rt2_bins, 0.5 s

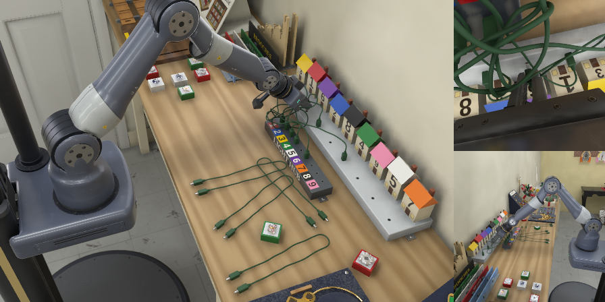R 718 107 914, 69 12 -72, -16 99 1, 11. Base. Camera 117 -913 1848, 24 68 -70, 94 -33 0

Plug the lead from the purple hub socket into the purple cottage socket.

0 128 128 108 126 132 126 255 128 128 128
